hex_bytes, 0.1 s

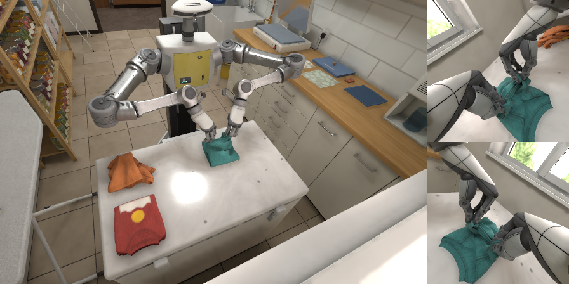R 41 725 678, 13 99 1, 67 -8 -74, 0, tips 19 52 132, 26 62 137, 6 60 137, -11 52 131. L 137 723 708, -12 99 -6, 12 8 99, 0, tips 17 -43 135, 26 -56 136, 6 -52 136, -11 -51 131. Base. Camera 829, 6 74 66, 100 -9 0

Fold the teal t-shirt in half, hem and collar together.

8087E4816800800800FEA80080080080080080080080080080080080080781D81D800800800FFF800800800800800800800800800800800800800800800
